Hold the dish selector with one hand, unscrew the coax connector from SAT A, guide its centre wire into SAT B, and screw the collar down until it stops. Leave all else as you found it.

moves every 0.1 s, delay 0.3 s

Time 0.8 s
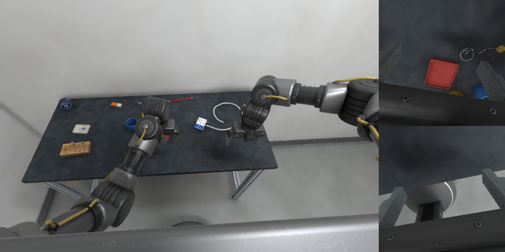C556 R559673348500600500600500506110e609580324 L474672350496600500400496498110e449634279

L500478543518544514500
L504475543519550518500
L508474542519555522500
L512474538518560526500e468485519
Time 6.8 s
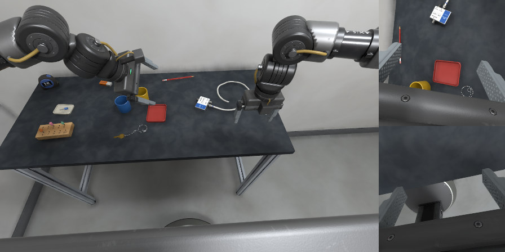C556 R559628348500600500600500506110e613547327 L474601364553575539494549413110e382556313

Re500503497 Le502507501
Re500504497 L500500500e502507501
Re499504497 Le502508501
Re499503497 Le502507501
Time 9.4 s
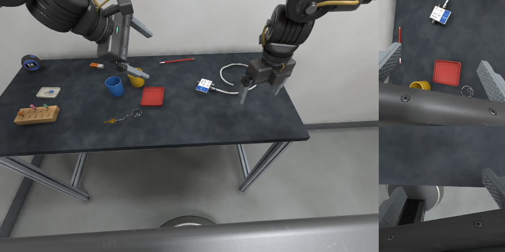C556 R555604352500600500593500538110e606517324 L474576364553575539494549413110e384539313

R485505518501455500500
R484505518501454501500
R484505517500454501500
R484505517500454500500
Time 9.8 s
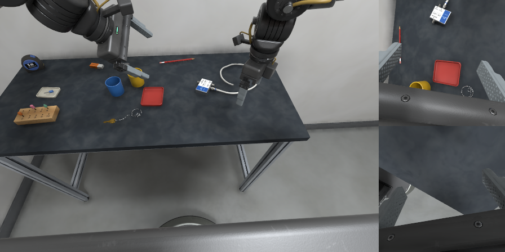C556 R549607360500600499548500588110e595516328 L474576364553575539494549413110e384539313

R485505518501454500500
R485505518501455500500
R485504517500455500500
R484504517500455500500
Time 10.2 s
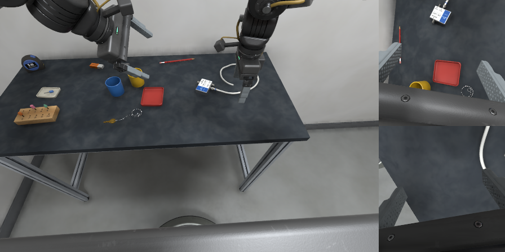C556 R543608366500600499494501600110e588516330 L474577364553575539494549413110e384539313

R484505518501454500500e476506505
R485505518501454500500e479512506
R485505517500455500500e478513506
R485505517500455500500e477513505
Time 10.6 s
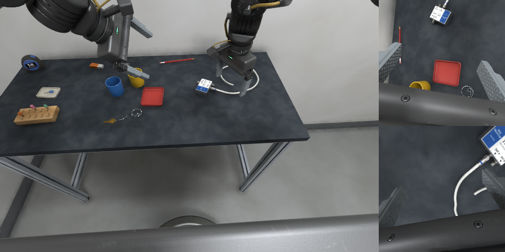C556 R536610374500600499431501572110e575517332 L474577364553575539494549413110e384539313

R484505518501454500500e475512504
R484505518501454500500e474513503
R484504518500454500500e472513502
R485506517500454500500e472516502
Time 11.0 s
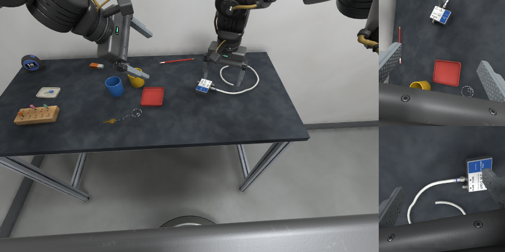C556 R531612380500600500403500526110e568521334 L474577364553575539494549413110e384539313

R485505517500454500500e470518501
R485506517500455500500e467519499
R485504517500458500500e467519498
R487504514501464500500e471517497
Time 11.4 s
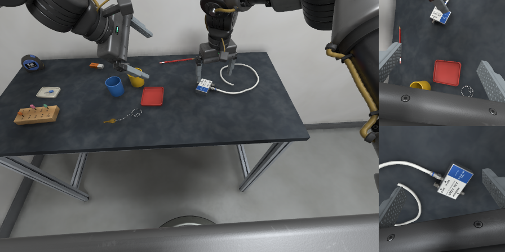C556 R525614387500600500407500464110e557526335 L474576364553575539494549413110e384539313

R490503512501470500500e478512497
R493503508500478500500
R496501506500486500500
R498500503500493500500
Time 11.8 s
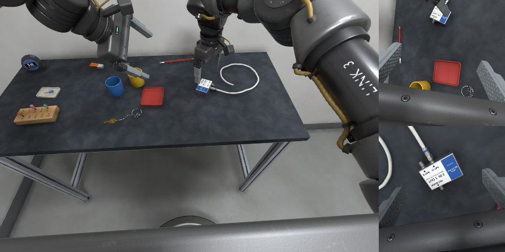C556 R519616393500600500441500419110e544534334 L474576364553575539494549413110e384539313

hold
hold
hold
hold
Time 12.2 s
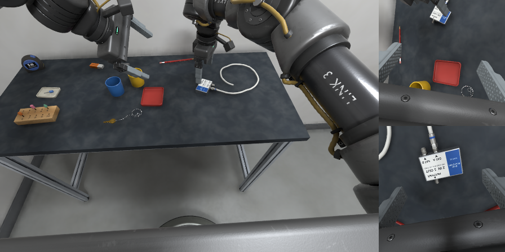C556 R517617396500600500462500408110e539536333 L474577364553575539494549413110e384539313

R500505500500500500496
R500511500500501500493
R500520499
R500526500
R500529500
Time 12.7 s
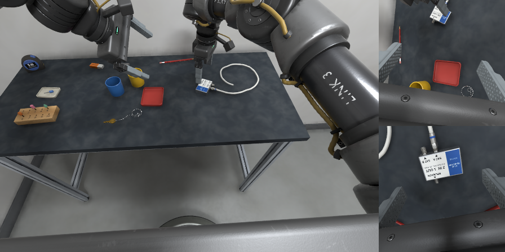C556 R517617396500600500462500408106e539537333 L474577364553575539494549413110e384539313

R500527500501501501497
R500523500
R500518500
R500514500
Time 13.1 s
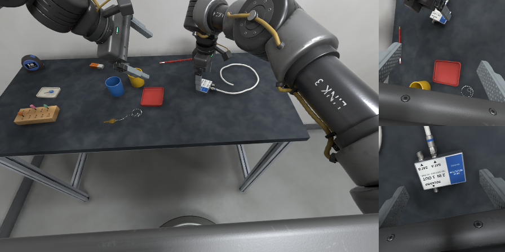C556 R517627396500600500461500408103e539543334 L474577364553575539494549413110e384539313

R500509500
hold
hold
hold
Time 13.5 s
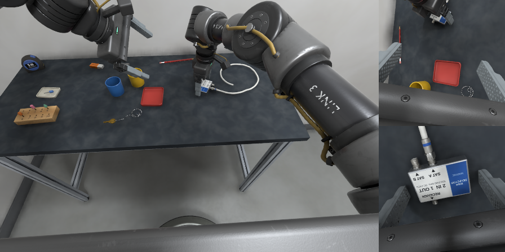C556 R517634396499600500460500408100e539548334 L474577364553575539494549413110e384539313

R500500500500500500460
R500500500500500500460
R500500500500500500460
R500499500500500500460
R500500500500500500460
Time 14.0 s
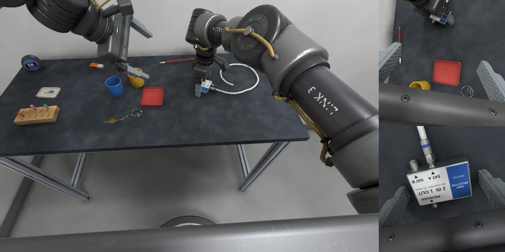C556 R517636396499600501460500408100e539549335 L474577364553575539494549413110e384539313

R500500500500500500490
R501500500500500500490
R501500500500500500490
hold
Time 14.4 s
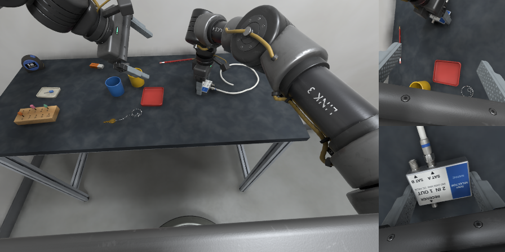C556 R517636396499600500460500408074e539549334 L474577364553575539494549413110e384539313

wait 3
R500496500
R500492499
R501483498500502500500
R503476495499505500500
R506465492499509500500e514474503
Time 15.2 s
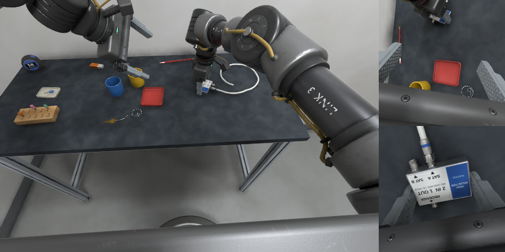C556 R517635396499600500460500408074e539549334 L474577364553575539494549413110e384539313

R509457488498513501500e521469502
R512449484497518501500
R515444481497523500500
R517441478497525500500
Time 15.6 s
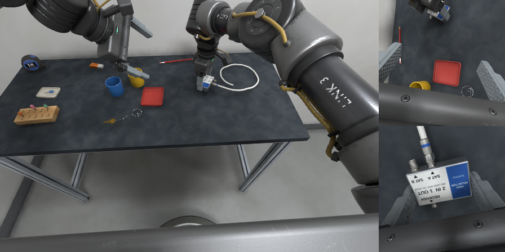C556 R519624394499600500452500412074e545538335 L474577364553575539494549413110e384539313

R517443477496526500500e531454490
R516449478496527501500e527456488
R515457479496528501500e524461487
R514468480496527500500e524470487
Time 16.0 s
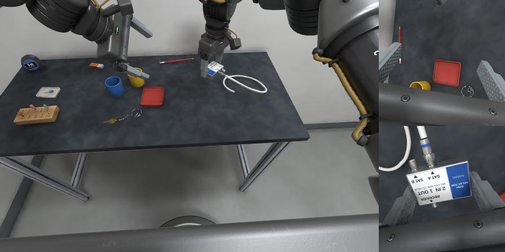C556 R523606388498600498431497427074e555525334 L474576364553575539494549413110e384539313

R514477481496527500500e523478490
R513486483496527500500e524484491
R512492484496527501500e525491494 L501500499500500500484
R511495484496526501500e526494495 L505498498
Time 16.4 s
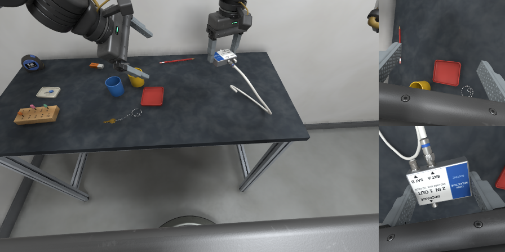C556 R529588380495600495410494457074e566510330 L474576364553575539494549413110e384539313

R511496484496526501500e526495495 L509496495500500500468
R511496485497526500500e526496494 L517492491
R511496485497527500500e526500495 L524490487500500500474
R511496485497526501500e526501495 L534486482
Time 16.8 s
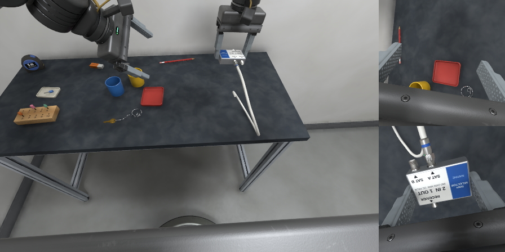C556 R534584373492599492401492493074e576505327 L475576363553575539494549413103e384539313

R511496485496527501500e526497492 L540484479500500501483e531475512
R511496485496526501500e525497491 L545481477e536470512
R511496484496526501500e525500492 L546481476500500500482e539467509
R511496485497526501500 L546481475e541468507
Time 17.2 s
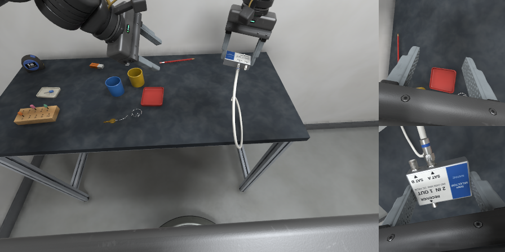C556 R539583366488599492406491534074e590504324 L486572358553575539494549413056e394532318

R511496485497527500500 L545481475500500500487e542468504
R510496485497527500500e523501490 L545481476e543463499
R510496485496526501500e523501490 L545483477e543466496
R511495485496526501500e523502490 L542487481e541474497
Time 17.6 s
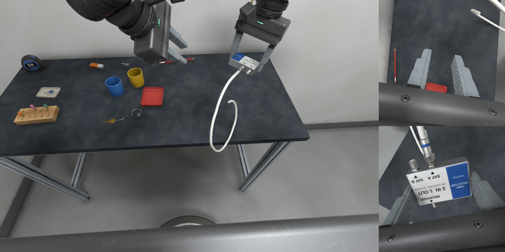C556 R543581361484598493425493566074e600505321 L504564348553576539494549413024e410519321

R511496485496526501500e522500488 L538494486
R510497487497526500500e519496487 L531501494
R509497487497525500500e518497487 L527508499
R508497489497521501500e516500490 L521514504
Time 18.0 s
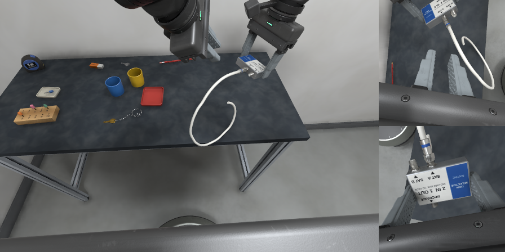C556 R547580355481598495454496589074e609505317 L521558340552576539494549413020e426508320

R507497491498517501500 L517518508
R505497494498512500500 L513518509
R503498495499508500500 L510515508
R501499497499504500500 L507510505
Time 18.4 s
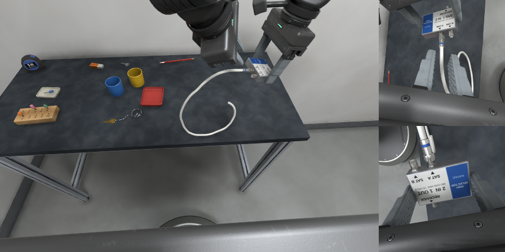C556 R551579350479598498484499599074e615505312 L532562340552576539494549413020e436511322

L504506503
L502503501
hold
hold
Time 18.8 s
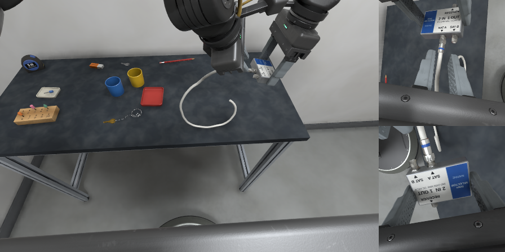C556 R552578348479598498495500600074e617505311 L536568343553576539494549413020e439514323

hold
L502502501
L504506503
L507511506
L509514507500500499500
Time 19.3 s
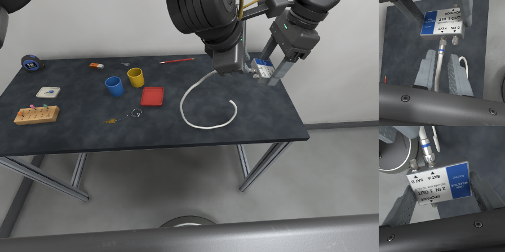C556 R552578348479598498494501600074e617505311 L536568343553576539494549413020e439514324

L510513507
L508512506
L505508504
L503505502
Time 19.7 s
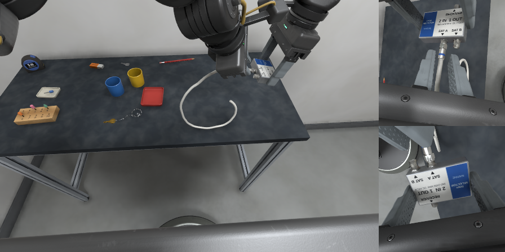C556 R552578348479598498494501600074e617505311 L538572345553576539494549413020e441517325

hold
L501501500
hold
L500500500500500500480
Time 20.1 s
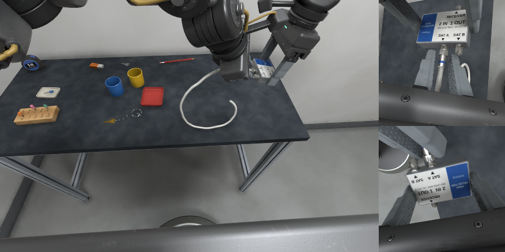C556 R552578348479598498494501600074e617505311 L541576347553575539495549413020e443521326

hold
hold
hold
hold
hold
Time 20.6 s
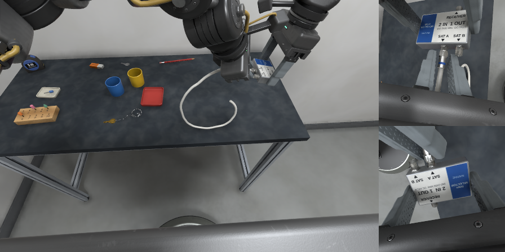C556 R552578348479598498494500600074e617505311 L541576347553575539494549413011e444521326

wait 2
L500499499493499499500
L500500498485497499500
L500500498476495499500
L500501498468493498500
L500500498461491497500
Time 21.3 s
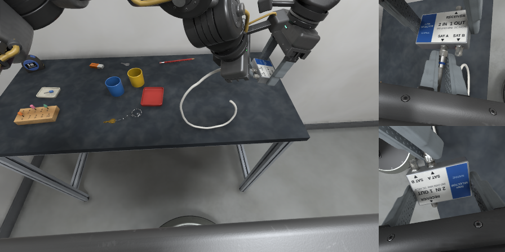C556 R552578348479598498495501600074e617505311 L541576347553577535495544410011e444522326

L500500497457490497500
L500499497454489498500
L501499496454489498500e522511500
L501498496453489497500e523508498
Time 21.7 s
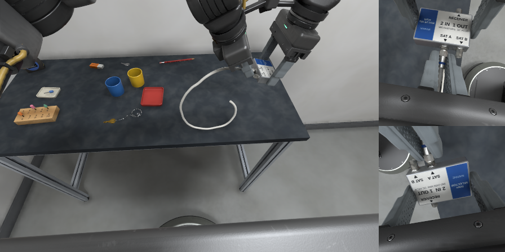C556 R552578348479598499495500600074e617505311 L541576346554584502506499400011e446526327

L501498497454490497500e526512498
L501497498459491498500e524514498
L501497498463492498500
L500498498472494499500
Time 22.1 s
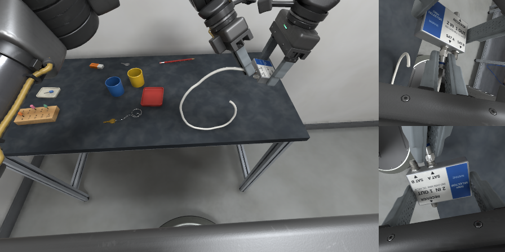C556 R552578348479598499494500600074e616505311 L541576345560569459518439423011e456531327

L500498499479495499510
L500499499489498499508
R500499499500500501500
L500500499500500500500
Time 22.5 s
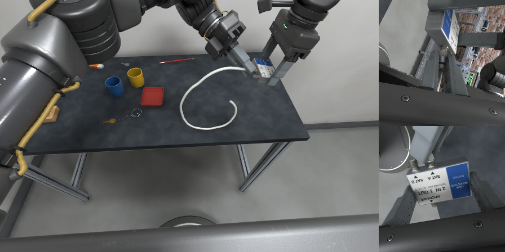C556 R552579348480598498494500600074e616505311 L542575345566545440522412458011e461537327

R500499500 L500500500502500501500
L499500500508501501500
L499501500517504501500
L499501500529506501500
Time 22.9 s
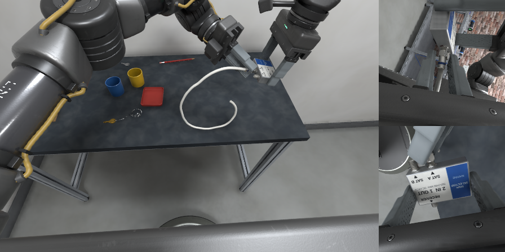C556 R553578348479598498494501600074e617505311 L542575345567538437522408468019e462539327

L499501500539509502500
L497501501547510503500
L495501503553512503500
L496500504556512503500
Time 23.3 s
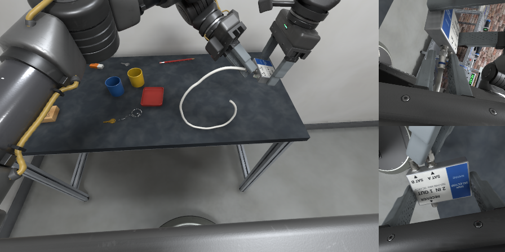C556 R552579348479598498494501600074e617505311 L542576345563556446521421442019e456532327

L498499504557512503500
L500499503557512503500
L500499503555512503500
L501499503551511503500
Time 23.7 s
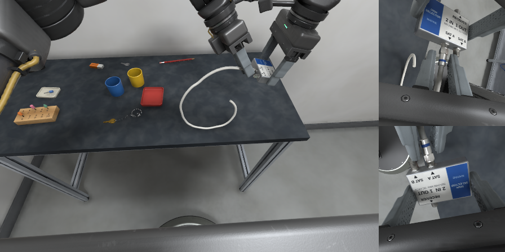C556 R553578348479598498494501600074e617505311 L540576346555583489510481402019e445521326

L503499503545510503500
L503499502535508502500
L502499501525506501482
L500499501514503500500
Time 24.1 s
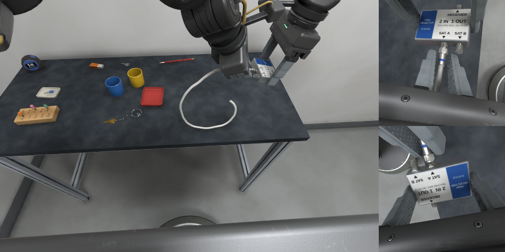C556 R552578348479598498494501600074e617505311 L540576347553577536495545411019e443514323

hold
L500500500
hold
hold
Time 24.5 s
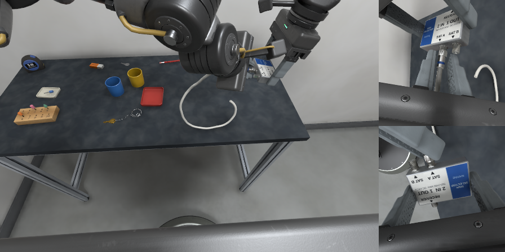C556 R552578348479598498494501600074e617505311 L541575348556560557487575435011e445512322

L500500500499499500500
L500500499492498500500
L500501499484496499500
L500501499473494499500
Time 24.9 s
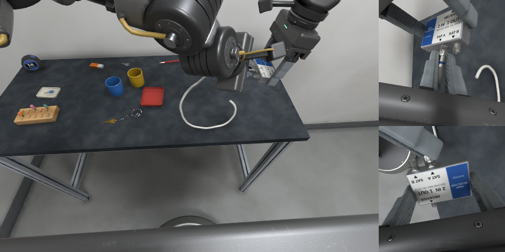C556 R553579348479598498494501600074e617505311 L541576348556560557487575435011e446512322

L500502498464492498500
R499499500 L499502498455490497500
L500502497449488496500
L500501497446488497500
